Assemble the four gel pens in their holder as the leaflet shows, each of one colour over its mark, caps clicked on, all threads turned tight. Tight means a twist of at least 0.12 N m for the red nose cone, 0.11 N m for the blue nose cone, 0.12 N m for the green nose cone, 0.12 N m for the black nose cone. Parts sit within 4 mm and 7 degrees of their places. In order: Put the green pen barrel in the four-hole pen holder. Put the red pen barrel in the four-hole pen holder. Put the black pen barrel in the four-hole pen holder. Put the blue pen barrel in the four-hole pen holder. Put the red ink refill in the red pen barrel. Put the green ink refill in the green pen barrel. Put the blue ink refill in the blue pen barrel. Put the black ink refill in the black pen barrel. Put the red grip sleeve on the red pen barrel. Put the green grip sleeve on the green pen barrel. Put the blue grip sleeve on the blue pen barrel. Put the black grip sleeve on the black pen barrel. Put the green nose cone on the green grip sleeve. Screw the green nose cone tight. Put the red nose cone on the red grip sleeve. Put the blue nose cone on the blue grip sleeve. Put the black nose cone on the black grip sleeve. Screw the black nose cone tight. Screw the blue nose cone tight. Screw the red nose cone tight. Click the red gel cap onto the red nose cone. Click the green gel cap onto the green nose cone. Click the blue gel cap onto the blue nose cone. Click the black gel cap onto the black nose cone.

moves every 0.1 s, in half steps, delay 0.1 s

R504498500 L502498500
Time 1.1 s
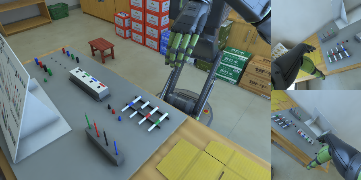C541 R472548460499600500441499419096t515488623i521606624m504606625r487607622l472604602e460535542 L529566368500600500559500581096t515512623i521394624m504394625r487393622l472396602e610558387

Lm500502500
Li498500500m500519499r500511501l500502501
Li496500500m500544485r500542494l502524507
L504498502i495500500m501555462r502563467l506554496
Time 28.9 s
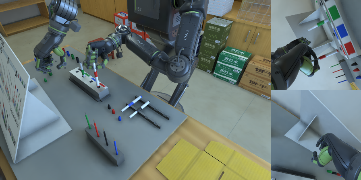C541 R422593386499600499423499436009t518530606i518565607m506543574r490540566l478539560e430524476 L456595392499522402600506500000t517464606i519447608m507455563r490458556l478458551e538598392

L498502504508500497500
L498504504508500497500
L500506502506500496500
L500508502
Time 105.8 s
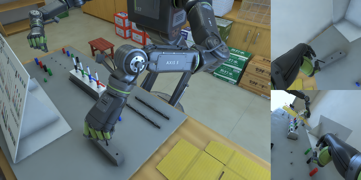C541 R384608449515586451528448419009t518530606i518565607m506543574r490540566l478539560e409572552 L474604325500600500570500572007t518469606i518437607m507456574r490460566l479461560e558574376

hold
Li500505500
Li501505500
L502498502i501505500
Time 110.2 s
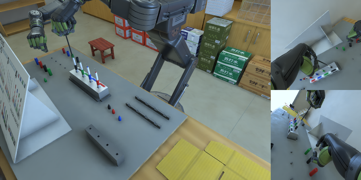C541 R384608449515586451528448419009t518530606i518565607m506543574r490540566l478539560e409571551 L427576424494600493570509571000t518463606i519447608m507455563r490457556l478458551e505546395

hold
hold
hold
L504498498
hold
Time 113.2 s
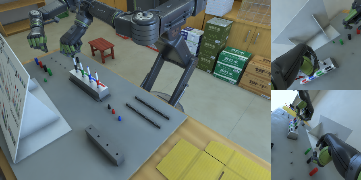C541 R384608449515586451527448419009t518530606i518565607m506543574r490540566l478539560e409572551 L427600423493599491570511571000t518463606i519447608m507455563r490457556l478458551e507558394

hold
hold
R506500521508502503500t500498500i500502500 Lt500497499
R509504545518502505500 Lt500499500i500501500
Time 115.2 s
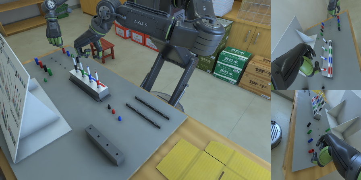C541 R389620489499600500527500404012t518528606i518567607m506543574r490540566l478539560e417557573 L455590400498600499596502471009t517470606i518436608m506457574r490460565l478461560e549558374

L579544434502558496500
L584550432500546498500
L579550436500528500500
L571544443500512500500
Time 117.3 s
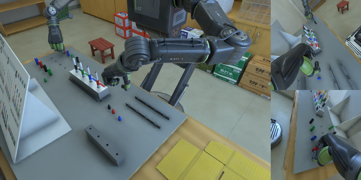C541 R389628489499600501527501404004t518533606i518560608m506543574r490540566l478539560e417560572 L481607378500600500576500435009t517470606i518436608m506457574r490460566l478461560e571567375

Rt500500499i500499499
Rt500503497i500497497m500500498r500500498l500500498
Rt501506496i501494496m500500497r500500497l501500497
Rt501507497m500500497r500500497
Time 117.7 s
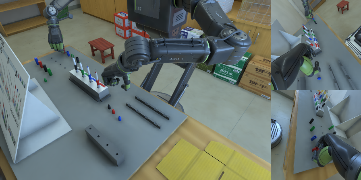C541 R389628489499600501527501404002t517534605i518558607m506543573r490540565l478539559e417560572 L481607378500600500576500435009t517470606i518436608m506457574r490460566l478461560e571567375

Rt501507498i501493498m500500497r500500497l501501497
Ri501493497m500500497r500500497
Rm500500497r500500497l500500498
Rt501508496i502493496m500500497r500500497l500500498
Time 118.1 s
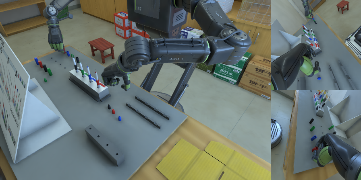C541 R389628489499600501527501404001t518534606i518558608m506543569r490540561l479540555e417560572 L481607378500600500576500435009t517470606i518436608m506457574r490460566l478461560e571567375

hold
Rm500500497r500501497l500501498
hold
Ri500492496m500500497l500501498
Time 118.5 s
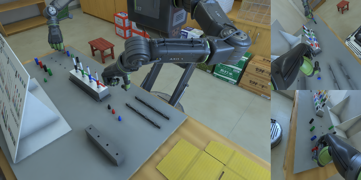C541 R389628489499600501527501404001t518534606i520558608m506543566r491540558l479540553e417560572 L481607378500600500576500435009t517470606i518436608m506457574r490460566l478461560e571567375

R502494500t501508497m500501498r499501499
R502472500
R504450496
R518440479m500501499r500502499
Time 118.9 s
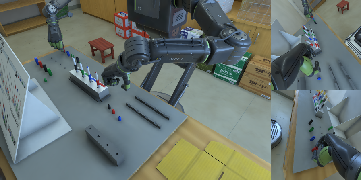C541 R388625489499600501526501404001t518534606i518558608m506544563r490541557l478541551e417559572 L481607378500600500576500435009t517470606i518436608m506457574r490460566l478461560e571567375

R536442457
R556448426498500500500
R572458403
R579460394e465514431
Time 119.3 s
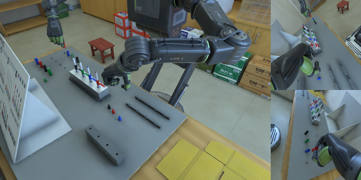C541 R397614477499600500526500404002t518534606i518558608m506545563r490543556l478541551e415559570 L481607378500600500576500435009t517470606i518436608m506457574r490460566l478461560e571567375

R581462394498500500500e464508421 Le498494498
R581460394
R581460394
R581462394498500500500
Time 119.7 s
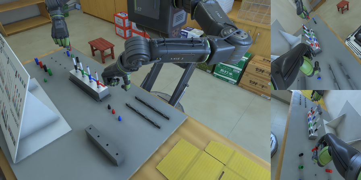C541 R414606453499600499526499404002t518534606i518558608m506545563r490543556l478541551e408561553 L481607378500600500576500435009t517470606i518436608m506457574r490460566l478461560e571566374

R579462394496500500500
R578462396e491494381
R579460394496500500500e500484378
R579460394e510482376
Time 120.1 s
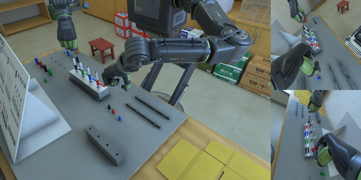C541 R430598430500600497526498404002t518534606i518558608m506545563r490543556l478541551e404562529 L481607378500600500576500435009t517470606i518436608m506457574r490460566l478461560e571566374

R578462396496500500500e522482375
R578464396
R576464398496500500500
R565476415
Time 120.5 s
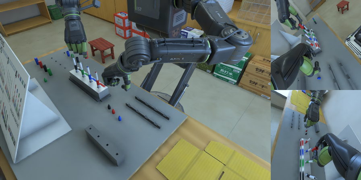C541 R445591409500600496527496404002t518534606i518558608m506545563r490543556l478541551e408557502 L481607378500600500576500435009t517470606i518436608m506457574r490460566l478461560e571566374

R549492436
R527512464
R509522487
R500518500
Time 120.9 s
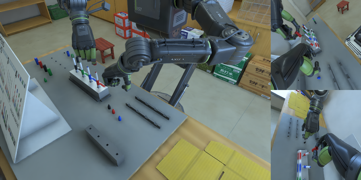C541 R456590394500600495527495404002t518534606i518558608m506545563r490543556l478541551e416556486 L481607377500600501576501435009t517470606i518436608m506457574r490460566l478461560e571566374

hold
R500500504498500500500
hold
hold
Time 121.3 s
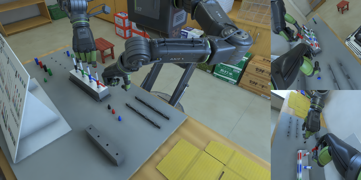C541 R456592393501600494526494404002t518534606i518558608m506545563r490543556l478541551e416558486 L481607378500600500576501435009t517470606i518436608m506457574r490460566l478461560e571566374

R496498504500500494500
R492502505501500488500
R492510505501500488500
R496518506
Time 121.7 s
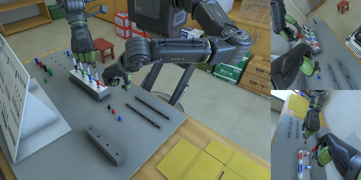C541 R455593394506600495526493404002t518534606i518558608m506545563r490543556l478541551e416559487 L481607378500600500576501435009t517470606i518436608m506457574r490460566l478461560e571566374

R500522504e500506500
R502518502
R502508502
R500502504
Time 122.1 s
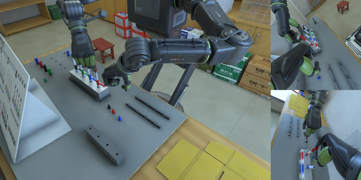C541 R455597394507600495526493404002t518534606i518558608m506545563r490543556l478541551e415561488 L481607378500600501576501435009t517470606i518436608m506457574r490460566l478461560e571566374

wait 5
R500498504
hold
hold
hold
R500500502
R502504502502500498500
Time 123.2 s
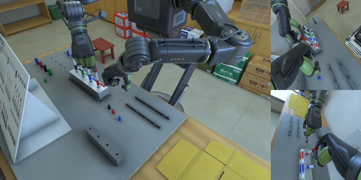C541 R455598394507600495526493404002t518534606i518558608m506545563r490543556l478541551e415562488 L481607378500600500576501435009t517470606i518436608m506457574r490460566l478461560e571566374

R502508502
R500508502502500498500
R500508504
R500508504
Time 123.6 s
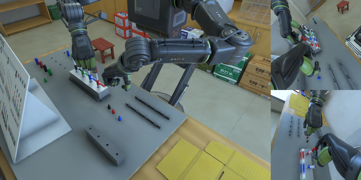C541 R455599394508600496526494404002t518534606i518558608m506545563r490543556l478541551e416562488 L481607378500600500576501435009t517470606i518436608m506457574r490460566l478461560e571566374

R500510504
R500508502
R500508502
R502508502
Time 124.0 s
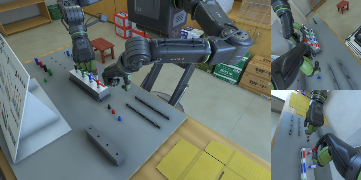C541 R455602394508600497526495404002t518534606i518558608m506545563r490543556l478541551e416564488 L481607378500600500576501435009t517470606i518436608m506457574r490460566l478461560e571566374

R502508504
R500508504
R500510504
R500510502
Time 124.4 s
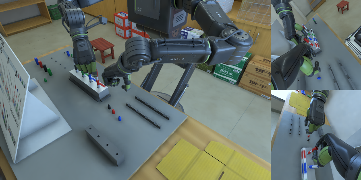C541 R455604394508600497526495404002t518534606i518558608m506545563r490543556l478541551e416565488 L481607378500600500576501435009t517470606i518436608m506457574r490460566l478461560e571566374

R500508502
R500508504
R500508504
R500508504
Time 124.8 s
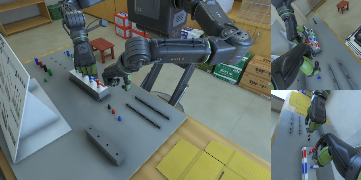C541 R455606394508600497526495404002t518534606i518558608m506545563r490543556l478541551e416566489 L481607378500600500576501435009t517470606i518436608m506457574r490460566l478461560e571566374

R500506502
hold
hold
hold
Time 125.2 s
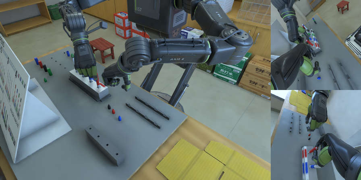C541 R455608394508600497526495404002t518534606i518558608m506545563r490543556l478541551e416567489 L481607378500600500576501435009t517470606i518436608m506457574r490460566l478461560e571566374

Rt501504499i501496498
Rt501500500i500499500
Rt500498500i500502500
Rt500496500i500504500
